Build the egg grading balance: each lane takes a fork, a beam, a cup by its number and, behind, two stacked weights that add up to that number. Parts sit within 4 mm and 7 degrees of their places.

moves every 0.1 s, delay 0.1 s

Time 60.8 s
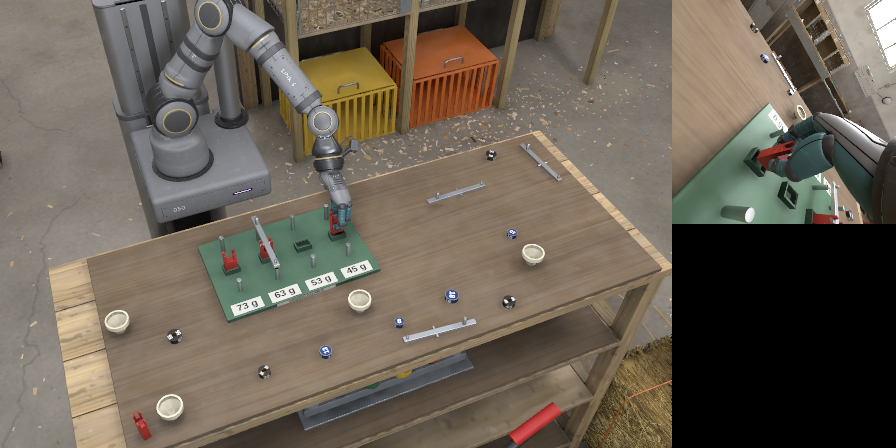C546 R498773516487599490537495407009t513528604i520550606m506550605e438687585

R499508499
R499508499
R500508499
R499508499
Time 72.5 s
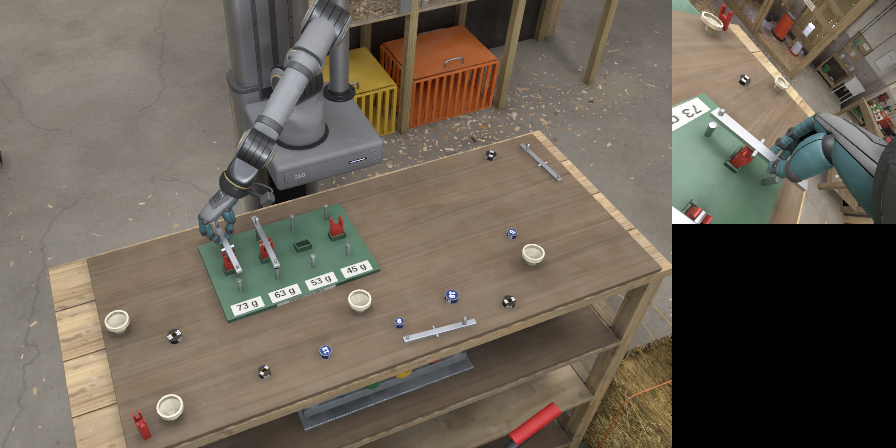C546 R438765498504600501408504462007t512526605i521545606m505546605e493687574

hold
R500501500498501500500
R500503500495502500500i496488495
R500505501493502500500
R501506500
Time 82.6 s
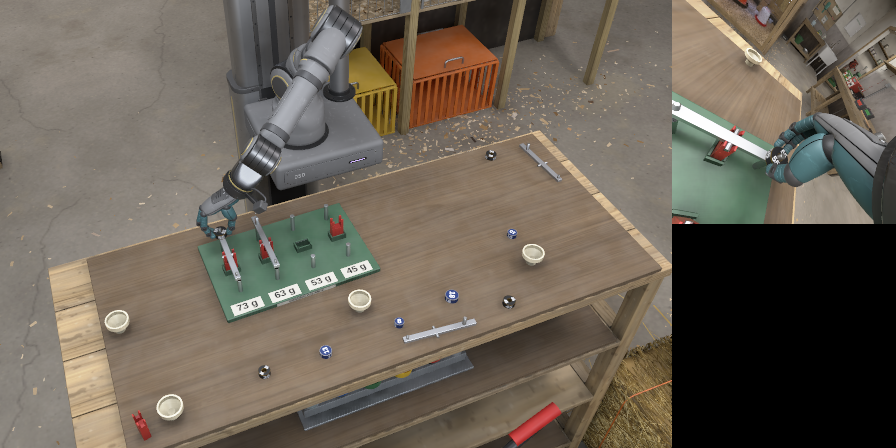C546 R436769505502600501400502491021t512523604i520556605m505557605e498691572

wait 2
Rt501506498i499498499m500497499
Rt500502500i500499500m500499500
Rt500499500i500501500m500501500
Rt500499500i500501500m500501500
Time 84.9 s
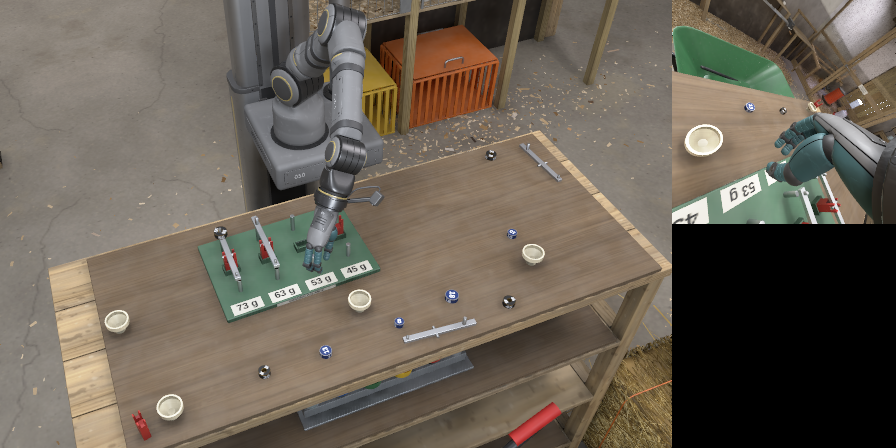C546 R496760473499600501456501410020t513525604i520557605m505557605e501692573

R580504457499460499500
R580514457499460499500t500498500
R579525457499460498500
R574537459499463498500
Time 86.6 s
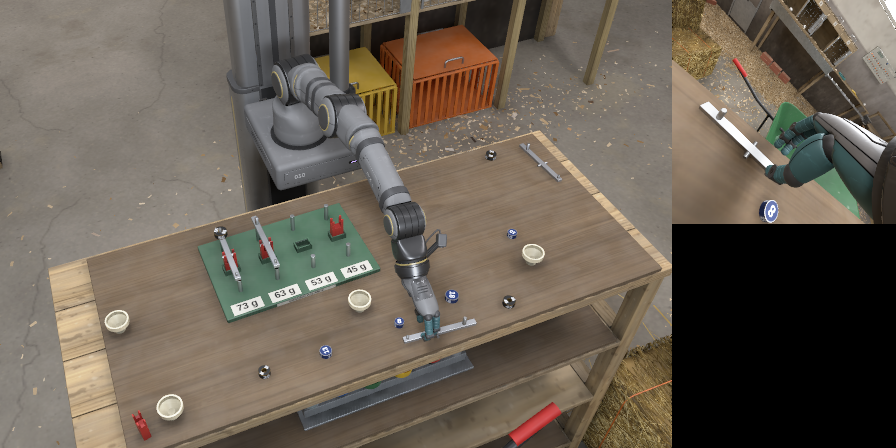C546 R539779451500600500528500404024t513521604i520557606m505558606e501726548

R499518500
R499514500
R499509500500500500500
R499506500
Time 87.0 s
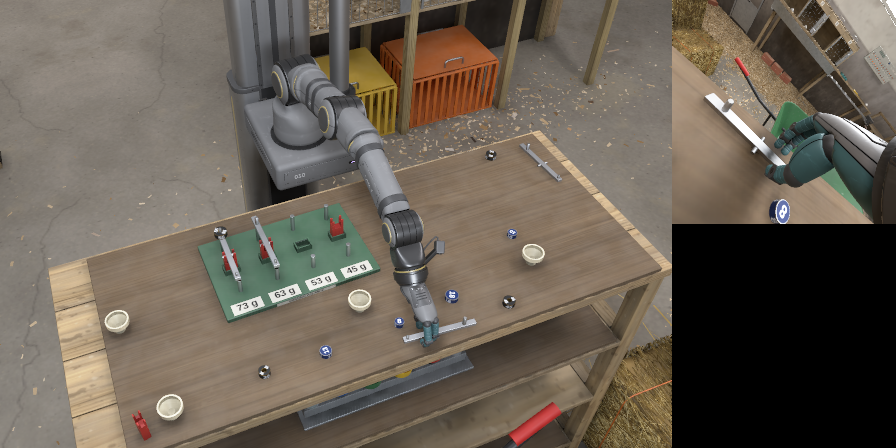C546 R539784451501600500529500404024t513521604i520557606m505558606e501727548

hold
hold
hold
Rt500505500i500494500m500495500
hold
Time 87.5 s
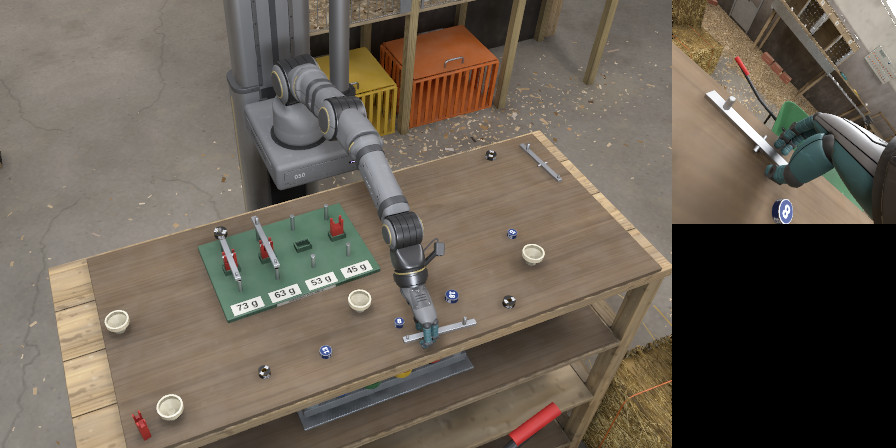C546 R539785451500600500529500404023t513521604i520557606m505557606e501727547

Ri500494500m500494500
Rt500504500i500493499m500494499
Rt500504500i500492499m500494500
Rt500504500i500492499m500495500
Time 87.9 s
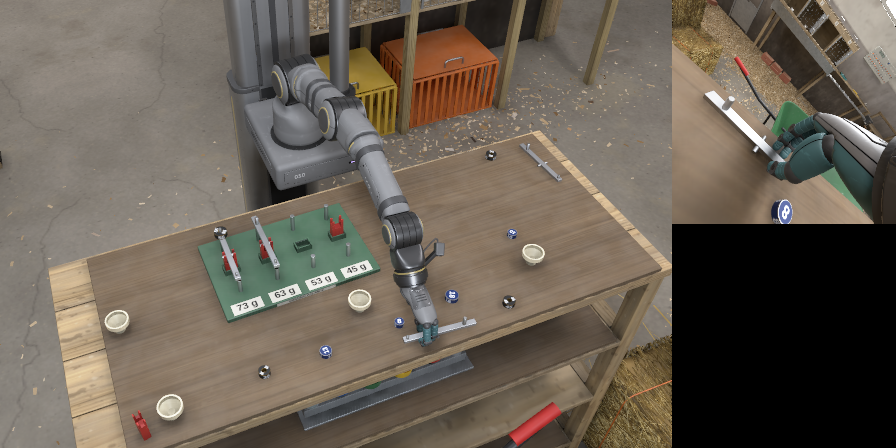C546 R539785450501600499529499404011t513527605i521551606m505550605e501727547

Rt500499500i499493500m500500499
Rt500504499i499498499m500498499
Rt501512496i498495497m500495497
Rt502519493i498492496m499492497
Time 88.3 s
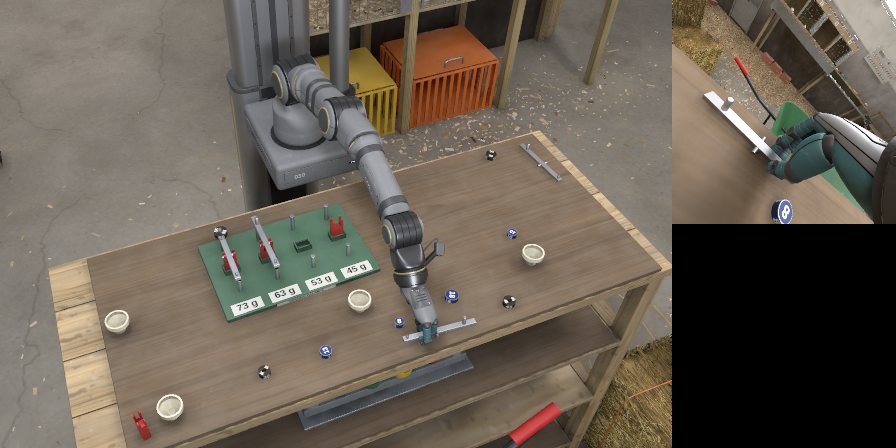C546 R539785450501600500529499404009t512527605i520548606m505548605e501727547

Rt502520492i498491496m499491496
Rt502519493
hold
hold
R499495500
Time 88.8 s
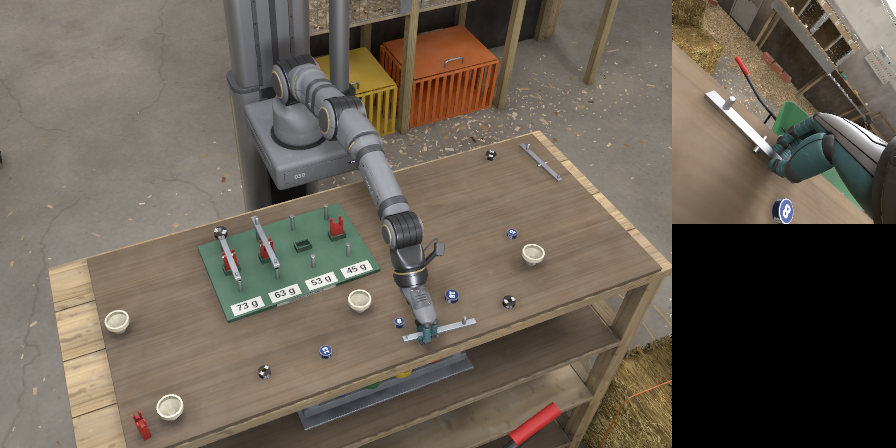C546 R539785451500600500529500404007t513528604i520548605m505548605e501727547

R498486502500499500500
R493471509500493500500
R486457519500484500500
R477446534500472500500
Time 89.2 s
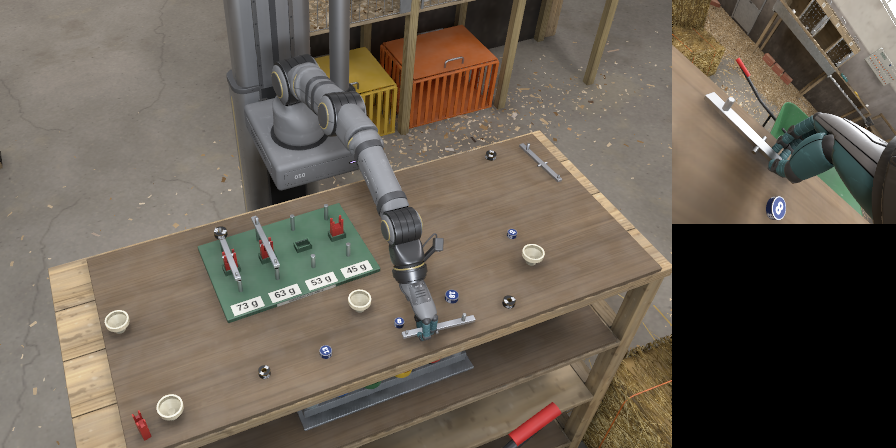C546 R538779452500600500534500406007t513528604i520548605m505548605e499720549

R469443547500461500500
R464449558500454500500
R462459563500449500500
R462473565500447499500
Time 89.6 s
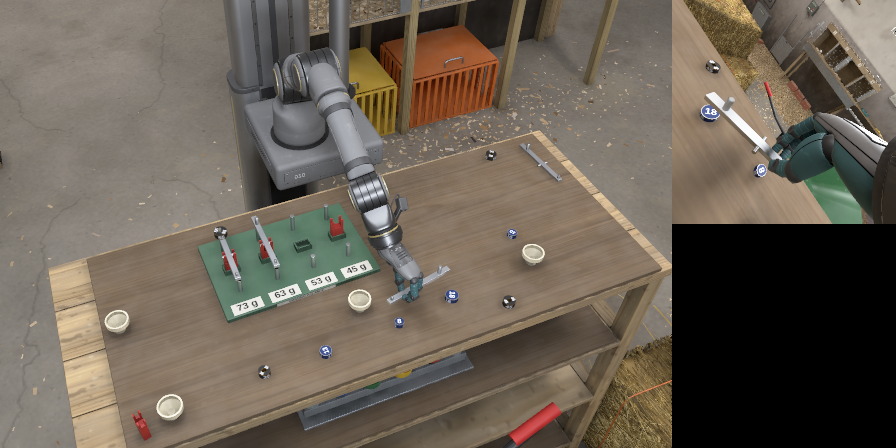C546 R527764467500600500569500428007t513528604i520548605m505548605e483699557

R461484565500446499500
R460492564500447499500
R459496564500447499500e470487518
R459498563501447499500e477489516
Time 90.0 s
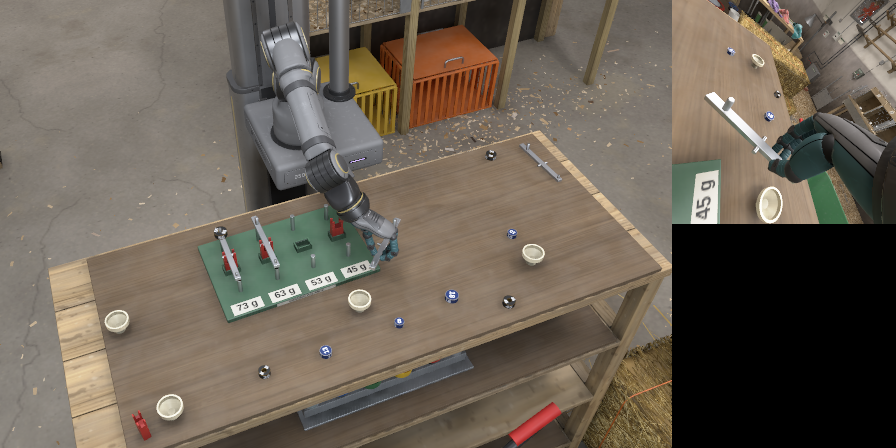C546 R516760486500600499597500474007t513528604i520548605m505548605e470692563

R460500562501448499500e482491514
R463504557501452499500
R467509550501458499500
R476513535501470500500
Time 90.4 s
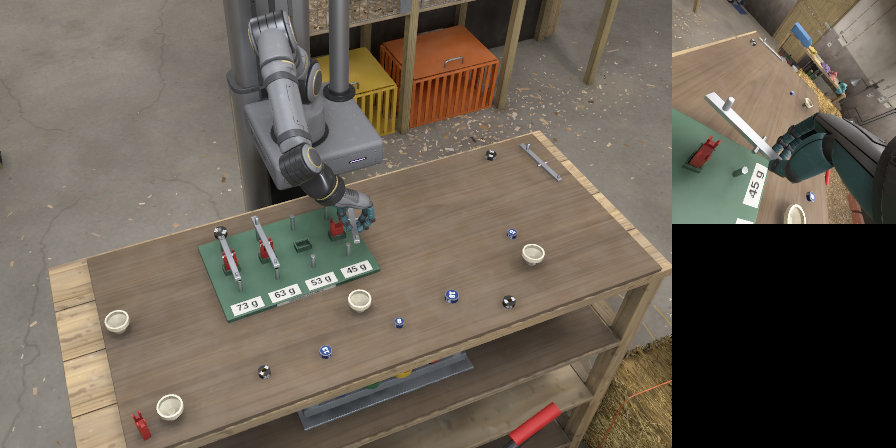C546 R504761504501600499597500525007t513528604i520548605m505548605e465689568

R485514522502481500500
R492511510
hold
hold
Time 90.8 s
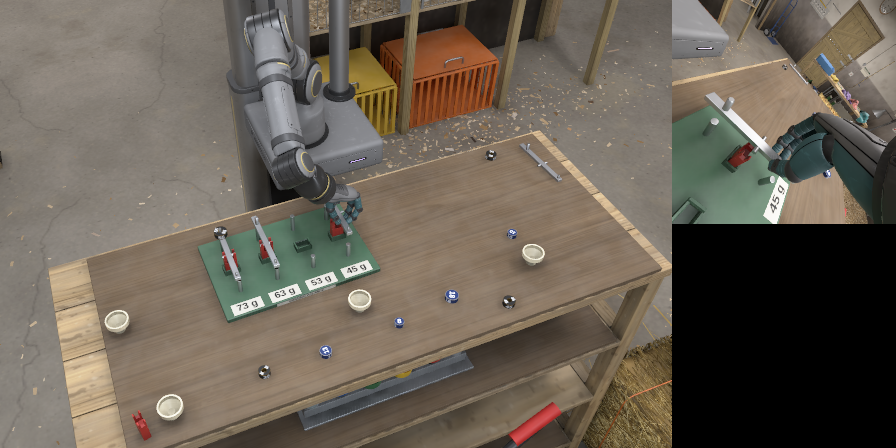C546 R501765510501600501592499540007t513528604i520548605m505548605e463690567

hold
R500500500
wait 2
R500502499501499501500
R501505499503499502500t501518493
R501507499
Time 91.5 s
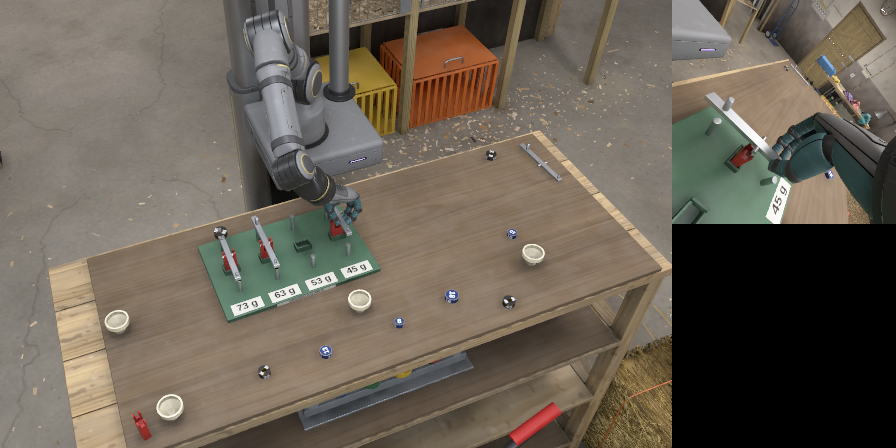C546 R501765510500600502591499541007t512528604i520548605m505548605e464690567

R500508499503499502500
R500508499
R500507499
R500508500
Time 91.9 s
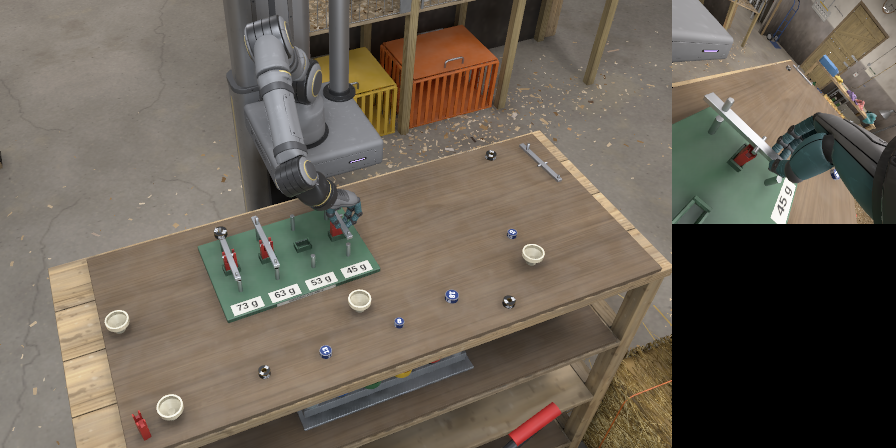C546 R501768509498600504591500542007t512528604i520548605m505548605e464692565

R500508500
R500508500
R500507500
R500506500
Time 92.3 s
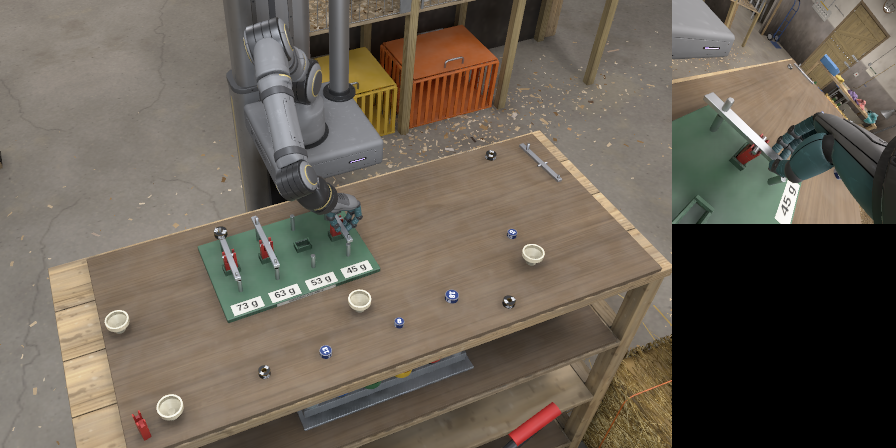C546 R501770510498600504591500542007t512528604i520548605m505548605e464693564

hold
hold
hold
hold
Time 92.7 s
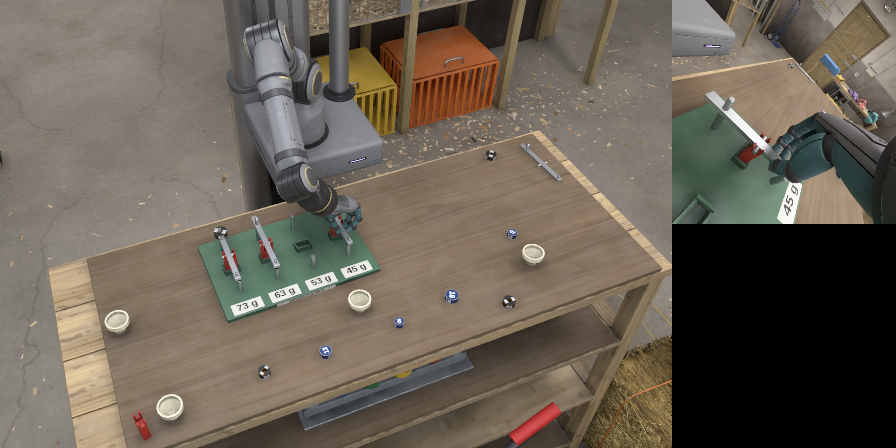C546 R501771510498600504591500542007t512528604i520548605m505548605e463693564

R500499500t501512496i499495498m500494497
Rt500503499i500499499m500498499
Rt500499500i500501500m500501500
Rt500499500i500501500m500501500
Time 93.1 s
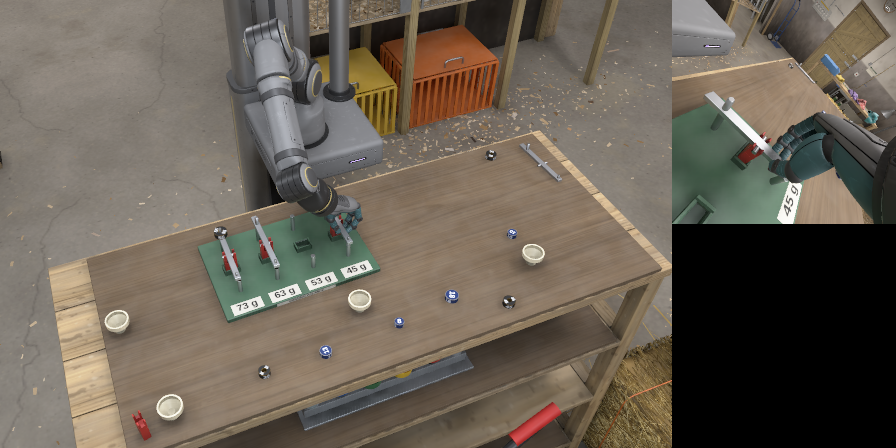C546 R501771510498600504591500542009t512527604i520549605m505548605e463693564

Rt500498500i500502500m500502500
R500498499t500498500i500503500m500503500
R501493500t500494500i500507500m500508500
R505487502i500507500
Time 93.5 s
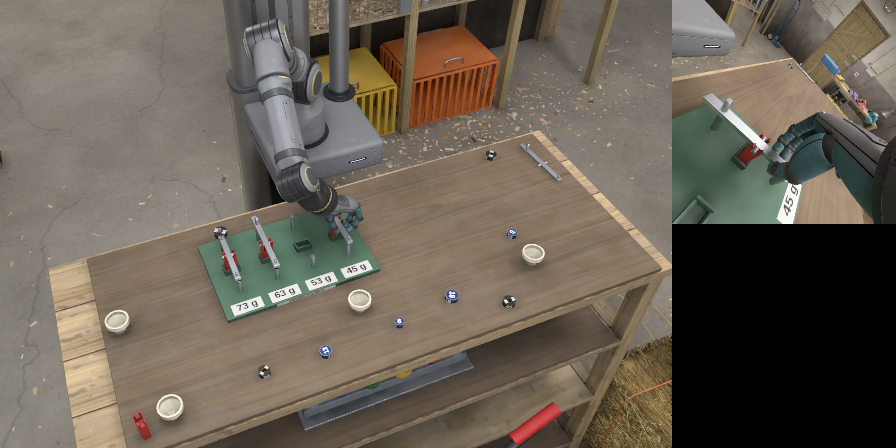C546 R501771510498600504591500542015t512524604i520552605m505552605e464693564

R516484509499500500500t501497500
R530484516
R545489525t501494500i500507500m500506500
R557493532t500493500i500507500m500507500
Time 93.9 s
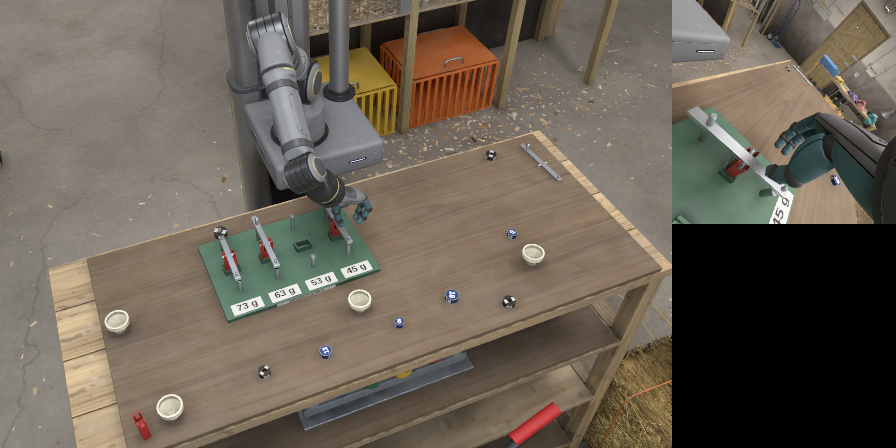C546 R508766513498600503591500542025t513520604i520558605m505558605e466689567

R565497538499500499500
R569499542
R571499545
R571500548
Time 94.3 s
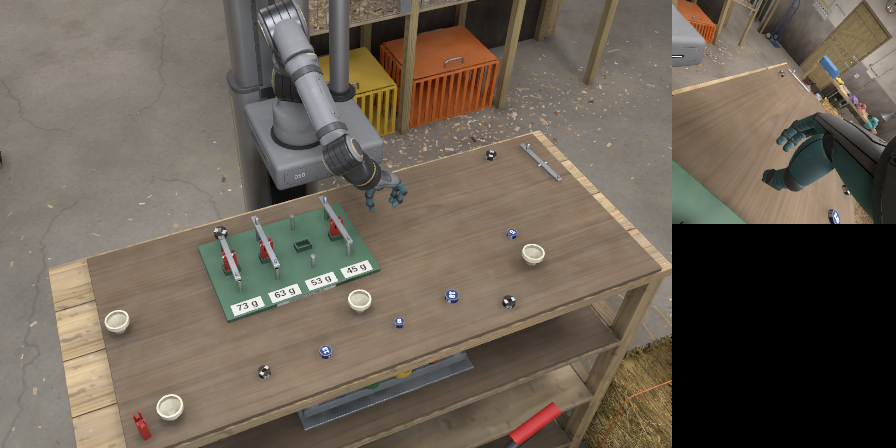C546 R528765525499600502591500542037t512514604i520564605m505564605e472685572

R571499551
R571500553499500499500
R570500556
R569500557
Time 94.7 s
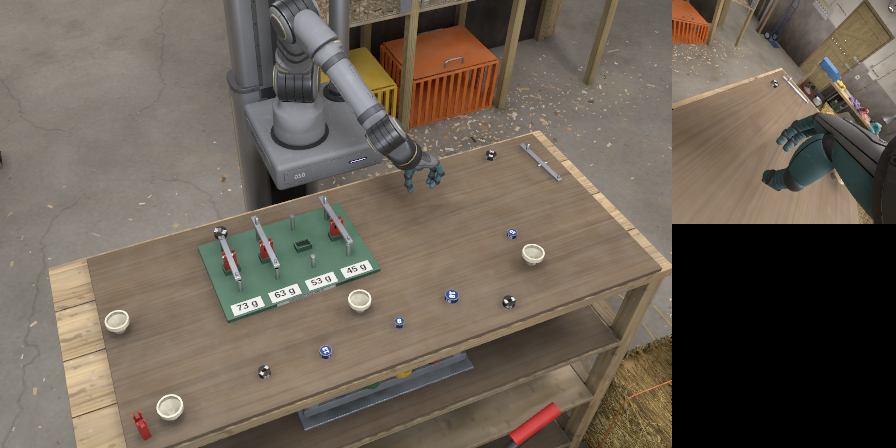C546 R550766541499600502591500542037t512514604i520564605m505564605e479684576

R567499559
R565499561500499499500
R563499562
R561500562499499499500
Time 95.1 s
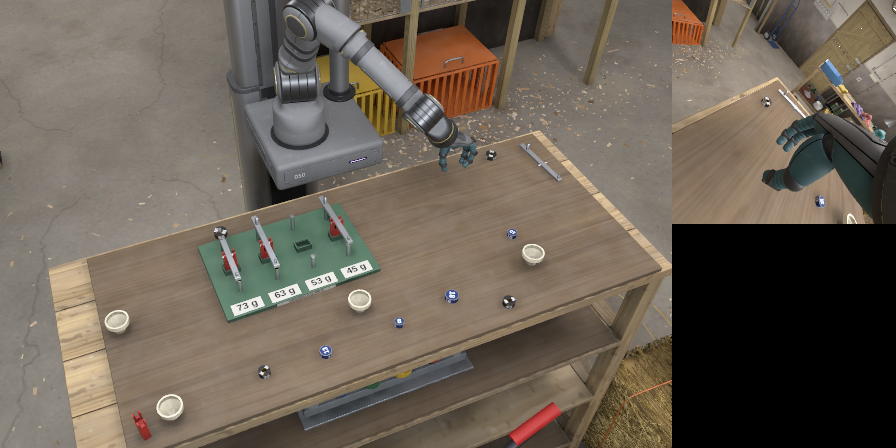C546 R570766559499600501591501542037t512514604i520564605m505564605e486684578

R558505562
R555512561499500499500
R548522556
R540530548
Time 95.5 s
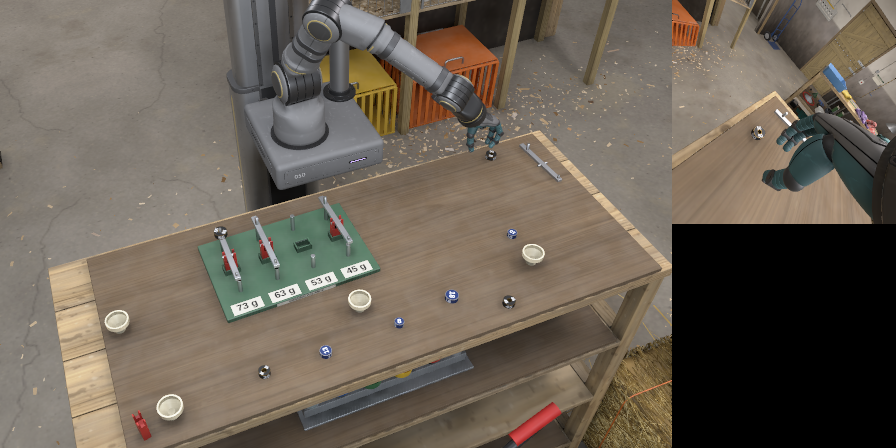C546 R587768577499600500591501542037t512514604i520564605m505564605e496686579

R527530534
R516525521
R507516509
hold
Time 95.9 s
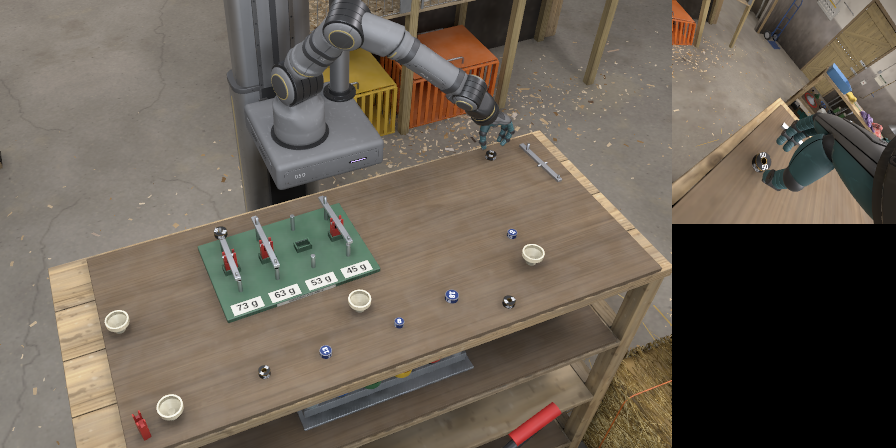C546 R594777586499600500591500542037t512514604i520564605m505564605e504690578

hold
hold
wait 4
R499498499
hold
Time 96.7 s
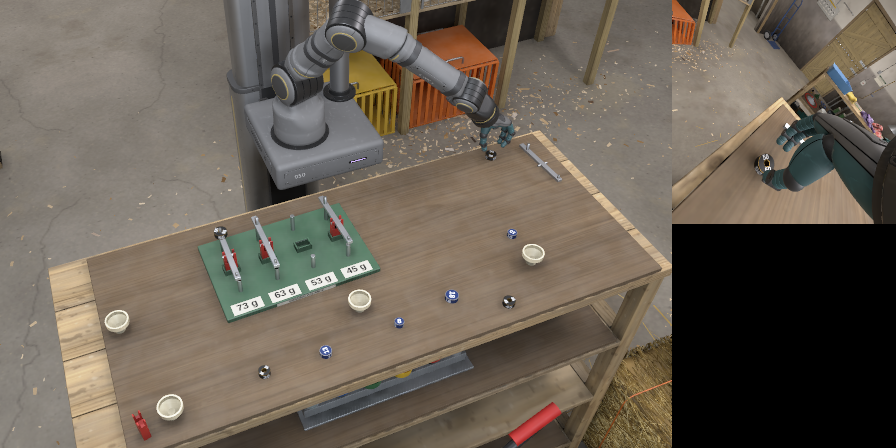C546 R594778586500600500591500542037t512514604i520564605m505564605e505691578

hold
R499499499
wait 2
R499506499500500499500
R499513499
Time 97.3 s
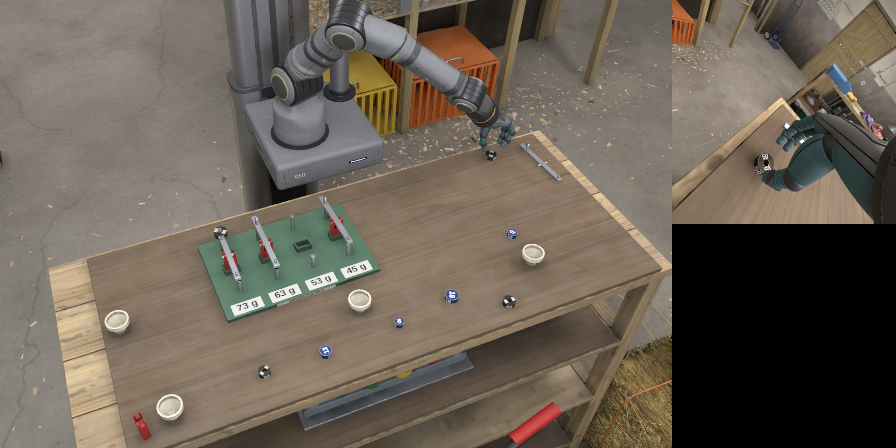C546 R594778586500600500591500542037t512514604i520564605m505564605e504691578

R499518499
R499519499
R499514499
R499510500
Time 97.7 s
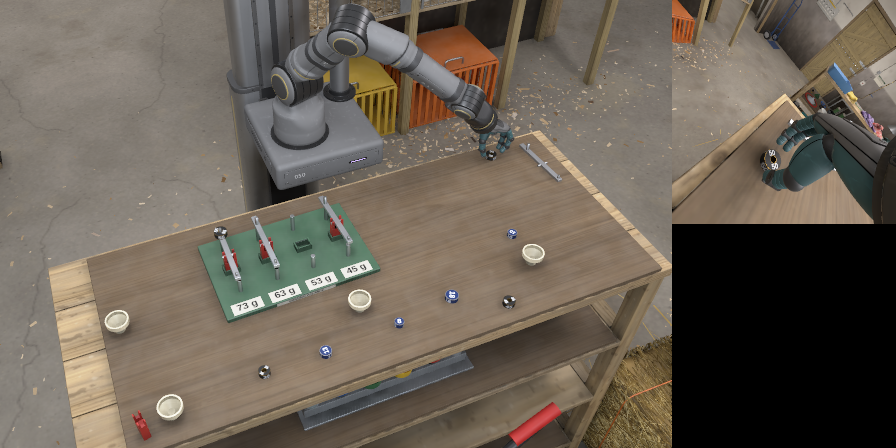C546 R594783586500600500591500542037t512514604i520564605m505564605e506693575

hold
hold
hold
Rt500503500i500498500m500498500
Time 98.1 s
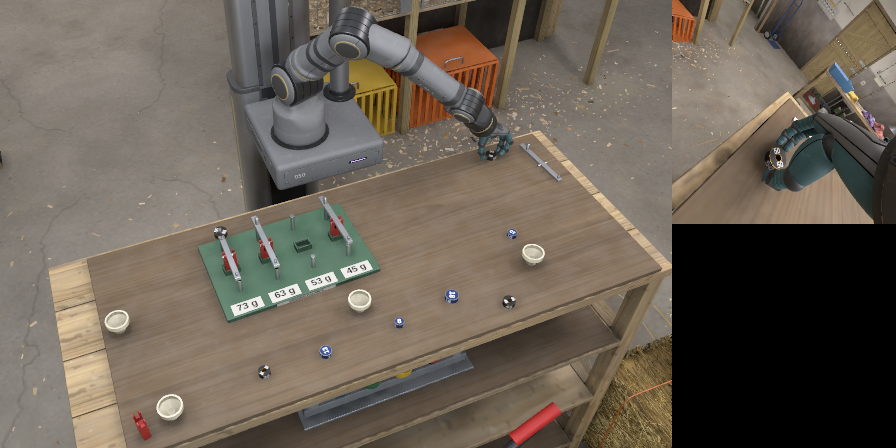C546 R594784586500600500591500542037t512514604i520564605m505564605e506694575

Rt500509500i500492500m500492500
Rt500512500i500489500m500488500
Rt500506500i500494500m500494500
Rt501505499
Rt501509497i499498499m500498498
